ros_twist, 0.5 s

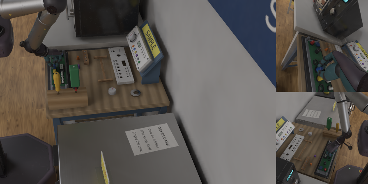R 329 84 56, 12 -2 -99, 69 72 7, 7, tips 14 35 125, 24 56 126, 7 58 125, -10 41 61, -21 40 55. Base. Camera 297 -1507 1209, 24 72 -65, 96 -27 5

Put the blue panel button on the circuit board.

twist: {linear: {x: 0.001, y: 0.001, z: -0.018}, angular: {x: 0.00, y: 0.00, z: 0.00}}
gripper: {position: 0.000}
thumb: {thumb_x: 0.000, thumb_y: 0.000, thumb_z: 0.000}
index: {index_x: 0.000, index_y: 0.000, index_z: 0.000}
middle: {middle_x: 0.000, middle_y: 0.000, middle_z: 0.000}
ring: {ring_x: 0.000, ring_y: 0.000, ring_z: 0.000}
little: {little_x: 0.000, little_y: 0.000, little_z: 0.000}
cmd_vel: {linear: {x: 0.000, y: 0.000}, angular: {z: 0.000}}
